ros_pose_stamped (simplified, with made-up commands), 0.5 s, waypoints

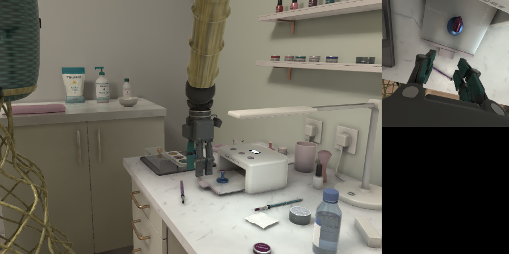R 579 -322 71, 1 0 -100, -6 -100 0, 52. Camera 127 -1118 394, 46 86 -22, 88 -47 1
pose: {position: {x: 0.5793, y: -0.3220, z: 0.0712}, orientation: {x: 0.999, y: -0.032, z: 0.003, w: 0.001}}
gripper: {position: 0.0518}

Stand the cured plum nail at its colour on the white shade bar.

pose: {position: {x: 0.6361, y: -0.3228, z: 0.0904}, orientation: {x: 0.999, y: -0.032, z: -0.001, w: 0.002}}
gripper: {position: 0.0304}
